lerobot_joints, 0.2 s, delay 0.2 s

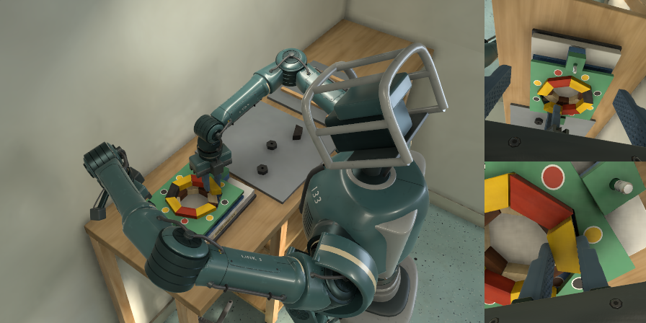R joints 101 31 -107 100 -82 77 102, 454 -110 94, -1 1 -100, -58 -82 0, 25. L joints 128 31 -126 80 -40 78 108, 510 157 255, -7 -28 -96, 97 -26 0, 110. Torso joints 404. Base. Camera 6 758 1139, 27 -66 -70, -93 -38 0
{"right_j1.pos": 100.8, "right_j2.pos": 31.3, "right_j3.pos": -106.9, "right_j4.pos": 100.2, "right_j5.pos": -82.2, "right_j6.pos": 77.2, "right_j7.pos": 101.9, "right_grip.pos": 22, "left_j1.pos": 127.6, "left_j2.pos": 31.5, "left_j3.pos": -126.1, "left_j4.pos": 79.5, "left_j5.pos": -40.5, "left_j6.pos": 78.0, "left_j7.pos": 108.5, "left_grip.pos": 100, "t1.pos": 404.3, "forward.pos": 0.0, "left.pos": 0.0, "turn_left.pos": 0.0}

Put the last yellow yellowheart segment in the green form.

{"right_j1.pos": 100.1, "right_j2.pos": 31.9, "right_j3.pos": -107.4, "right_j4.pos": 100.3, "right_j5.pos": -83.1, "right_j6.pos": 76.4, "right_j7.pos": 101.5, "right_grip.pos": 0, "left_j1.pos": 127.6, "left_j2.pos": 31.5, "left_j3.pos": -126.1, "left_j4.pos": 79.5, "left_j5.pos": -40.5, "left_j6.pos": 78.0, "left_j7.pos": 108.5, "left_grip.pos": 100, "t1.pos": 404.3, "forward.pos": 0.0, "left.pos": -0.1, "turn_left.pos": 0.0}
